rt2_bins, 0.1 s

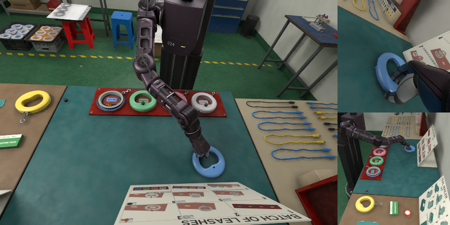R 513 236 16, -1 0 -100, 42 91 0, 23, tips 13 21 104, 20 57 105, 5 56 105, -8 34 53, -17 33 48. Base. Camera 864 138 648, -63 -11 -77, -28 95 10

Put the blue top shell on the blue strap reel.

0 128 126 139 128 128 127 228 128 128 128 128 128 128 128 128 128 128 128 127 128 128 128 128 128 128
